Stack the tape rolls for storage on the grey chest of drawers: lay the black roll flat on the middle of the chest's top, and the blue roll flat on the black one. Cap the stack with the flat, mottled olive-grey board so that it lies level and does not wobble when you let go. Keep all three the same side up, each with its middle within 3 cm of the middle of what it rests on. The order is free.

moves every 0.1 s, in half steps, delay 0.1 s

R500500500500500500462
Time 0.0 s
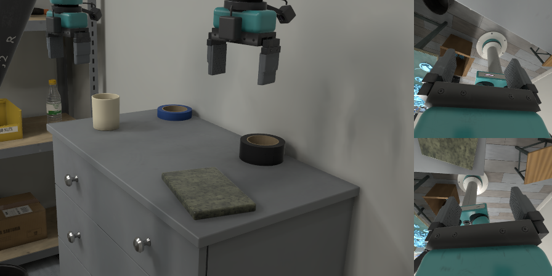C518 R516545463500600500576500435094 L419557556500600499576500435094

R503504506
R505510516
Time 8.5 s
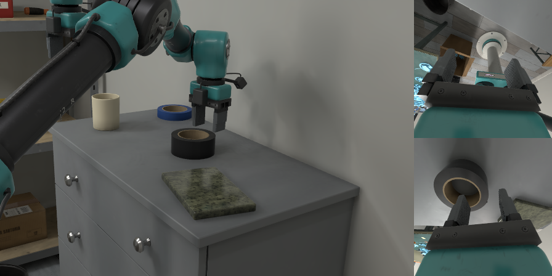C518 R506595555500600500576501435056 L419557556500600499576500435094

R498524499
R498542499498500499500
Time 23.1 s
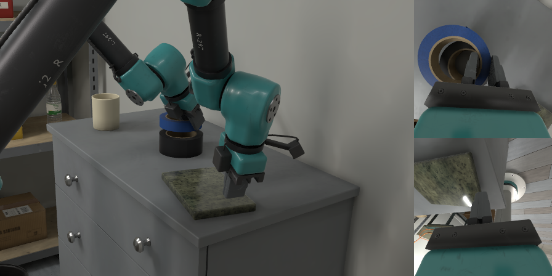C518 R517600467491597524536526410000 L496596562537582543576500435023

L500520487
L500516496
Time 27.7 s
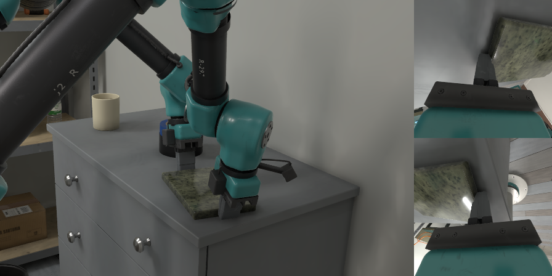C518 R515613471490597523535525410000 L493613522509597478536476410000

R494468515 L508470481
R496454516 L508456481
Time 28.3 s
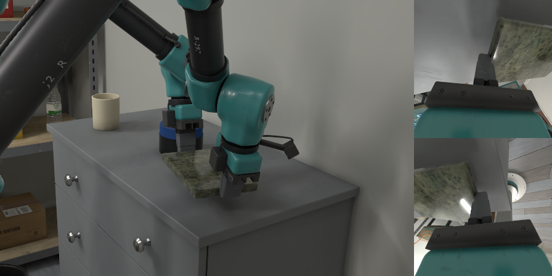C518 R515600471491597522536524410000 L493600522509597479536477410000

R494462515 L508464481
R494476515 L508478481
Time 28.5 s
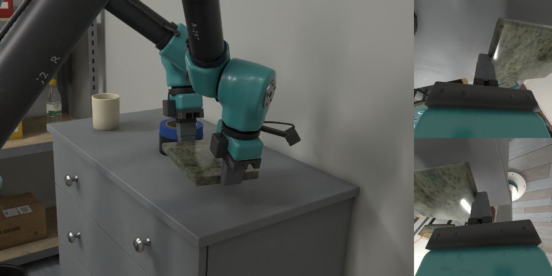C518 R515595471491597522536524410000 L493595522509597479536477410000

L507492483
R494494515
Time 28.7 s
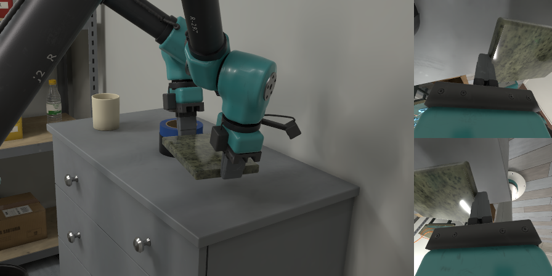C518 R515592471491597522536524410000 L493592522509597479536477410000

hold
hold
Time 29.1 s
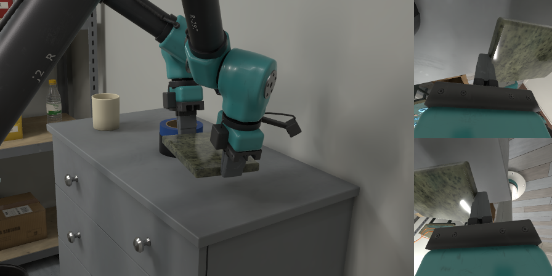C518 R515592471491597522536524410000 L493592522509597479536477410000

R485500553 L498500520
R481498569 L494500536
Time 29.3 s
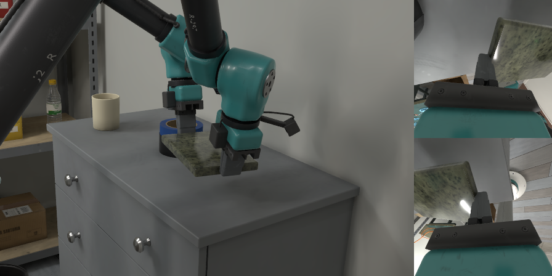C518 R515592473491597522536524410000 L492592524509597479536477410000

R476498587 L488502555
R474498598 L487502566
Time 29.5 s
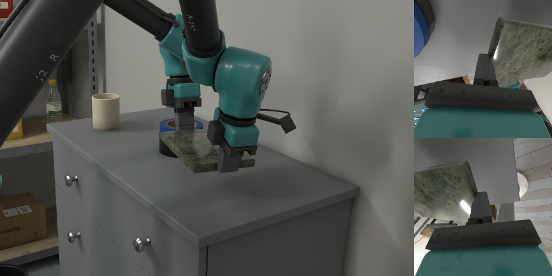C518 R513592478491597522536524410000 L491591530509597479536477410000

R472500606 L486502572
R471498607 L487502575
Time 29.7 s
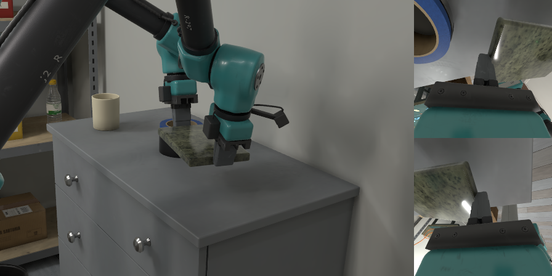C518 R511592487491597522536524410000 L489591539509597478536477410000

R472498606 L486502572
R472498606 L486502572
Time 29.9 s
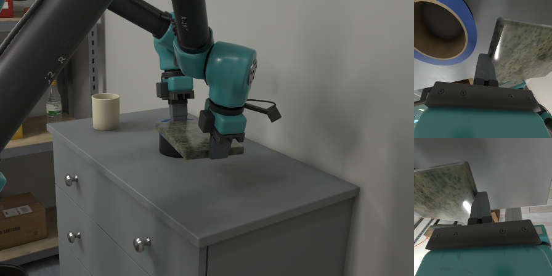C518 R509592497491597522536524410000 L486591548509597478536476410000

R470498606 L487502575
R470496605 L488504573
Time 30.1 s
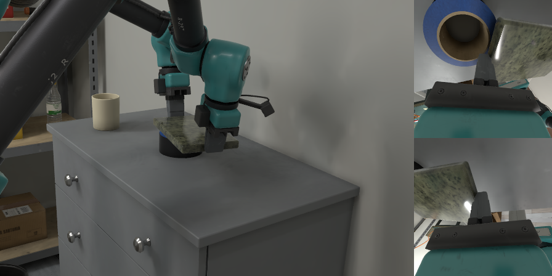C518 R507592507491597522536524410000 L484591558509597478536477410000

R471496607 L487504575
R472498606 L486504572
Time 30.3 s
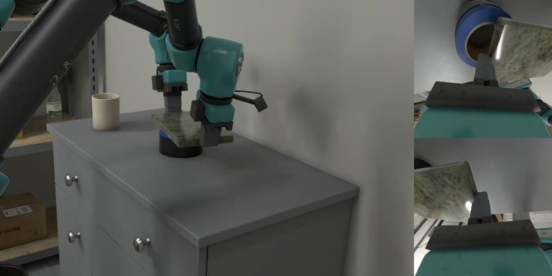C518 R504592516491597522536524410000 L482591568509597478536477410000

R471500596 L488504564
R474502586 L491506554
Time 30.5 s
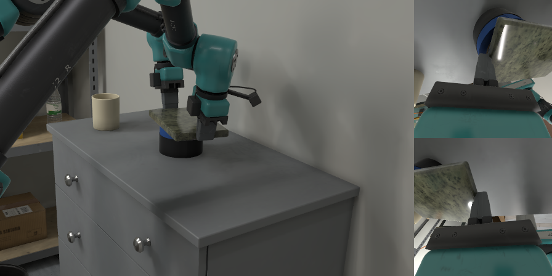C518 R502592526491597522536524410000 L479591577509597478536476410000

R478506570 L495510538
R485510549 L502516517
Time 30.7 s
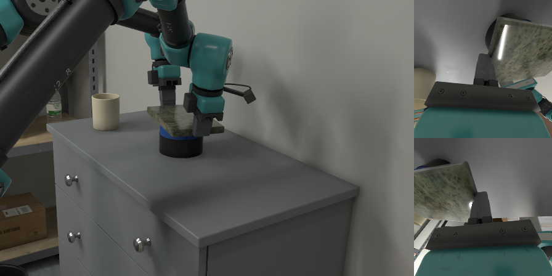C518 R500592534491597522536524410000 L477592585509597478536476410000

R487510532 L506516501
R490508522 L507516490
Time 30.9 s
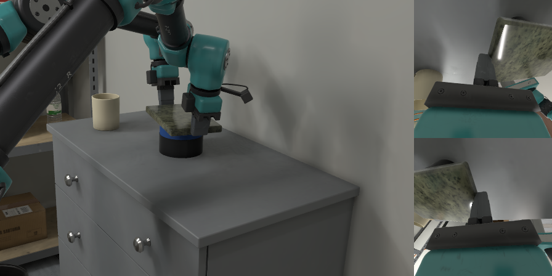C518 R499594538491597522536524410000 L476593589509597478536476410000

R492504514 L508510489
R495500509 L508506489
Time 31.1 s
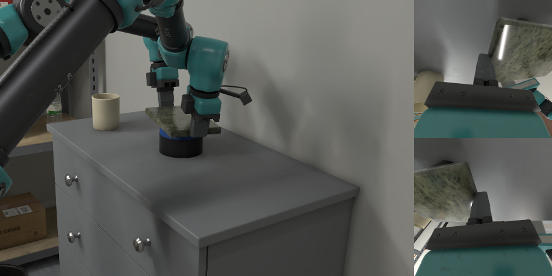C518 R499595539491597522536524410000 L476594590509597478536477410000

R496502503 L506504494496500500500
R500502496 L502502501
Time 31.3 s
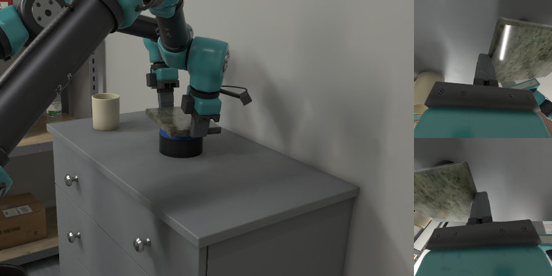C518 R499595538491597523536525410000 L476595590510597478536476410000

R503502490 L498502508
R506502485 L493502512
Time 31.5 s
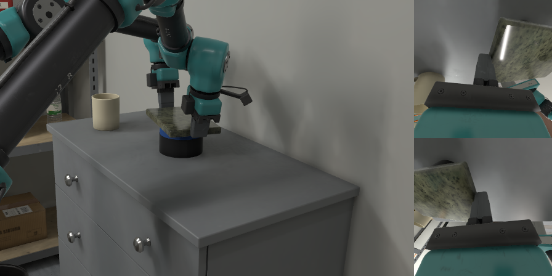C518 R499595538490597524536525410000 L476595591510597478536476410000

L494500511
hold
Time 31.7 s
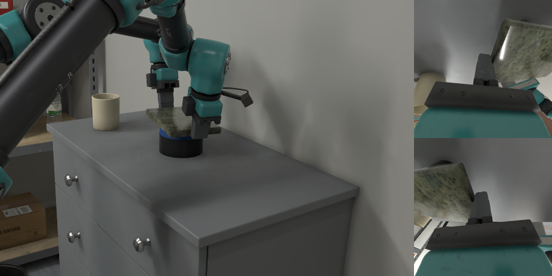C518 R500595536490597524536526410000 L476595592509597477536475410000

hold
hold
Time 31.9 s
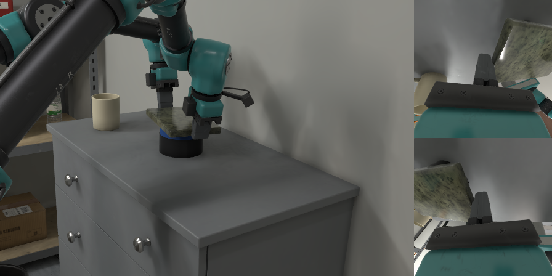C518 R500595536490596524536526410000 L476595592510597477536475410000

R499492493 L496490503
R500480487 L491476504
R500462475 L483454507
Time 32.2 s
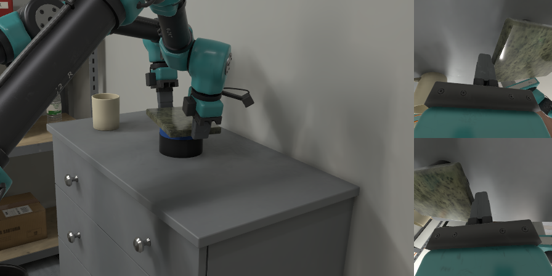C518 R500595535490596524536526410000 L475594593509597476536475410000

R500450466 L476438507500500500540
R499442456 L466430504500500500540
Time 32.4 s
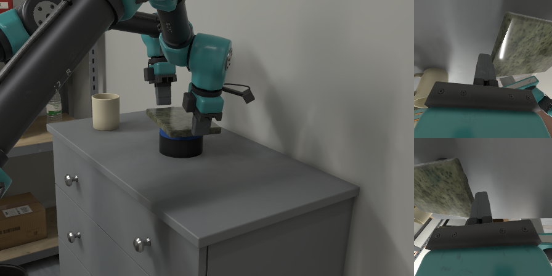C518 R500591533490596524536526410000 L474590593510597477536475410000

R498440453500500500540 L463430501500500500540
R495440447500500500540 L458430498500500500540
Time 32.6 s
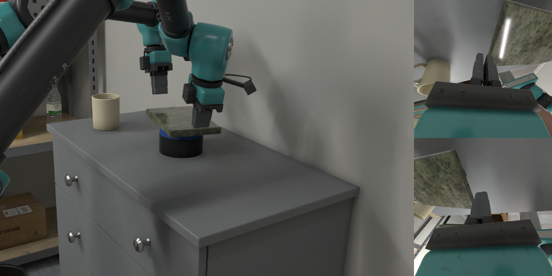C518 R500585528490596525536526410000 L470582594510597477536475410009

R494444444497500501540 L459438496500500500540
R493450446497500501540 L470456497500500500540
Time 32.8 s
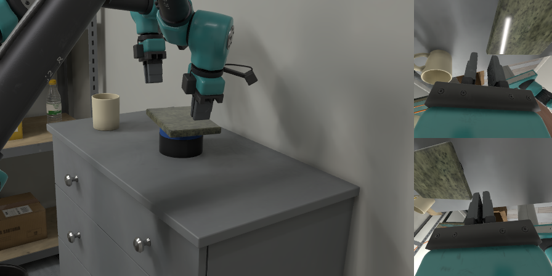C518 R500578523490596525536527410009 L466575594510597477536475410027

R493456451500500500540 L483472498500500500540
R495468463500500500540 L492488498500500500540
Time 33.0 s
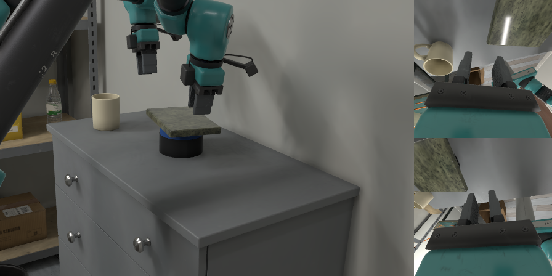C518 R499572517490597524535526410027 L462569593510597477536475410045

R497480476500500500540 L496496500500500500540
R499492490500500500540
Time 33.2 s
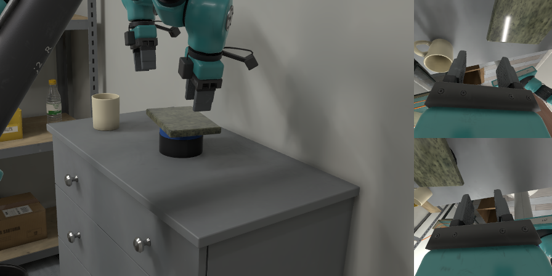C518 R498569512490597524535526410045 L461568593510597477536475410063

R499498497500500500540
hold
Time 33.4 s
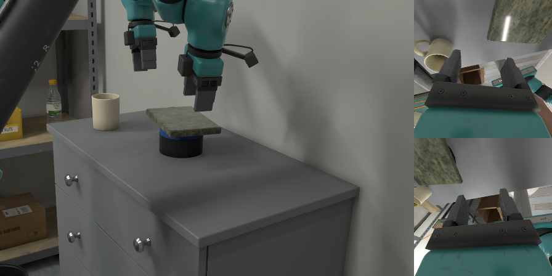C518 R498567511490596524535526410063 L461568593510597477536475410081

hold
hold
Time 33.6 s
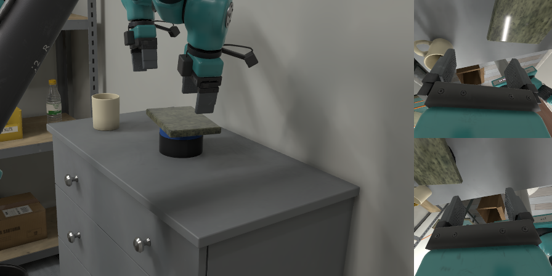C518 R498568511490597524535526410081 L461568593510597477536475410094

hold
hold
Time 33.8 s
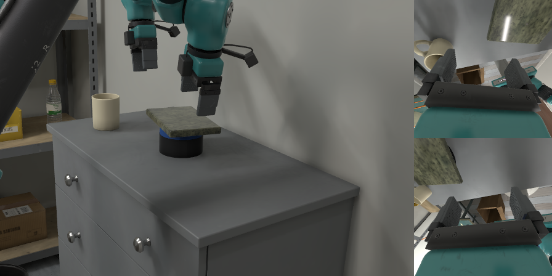C518 R498568511490597524535526410094 L461568593510597477536475410094

hold
hold
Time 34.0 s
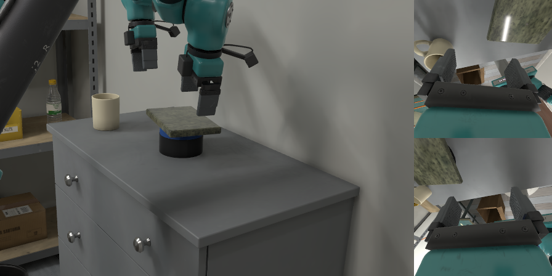C518 R498568511490597524535526410094 L461568593510597477536475410094

hold
hold
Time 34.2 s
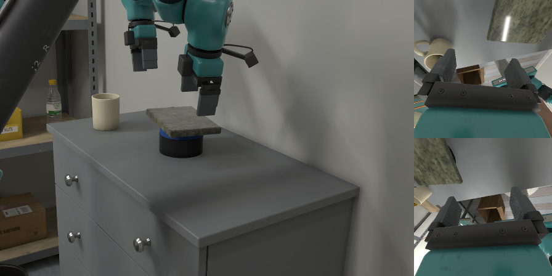C518 R498568511490597524535526410094 L461568593510597477536475410094

hold
hold
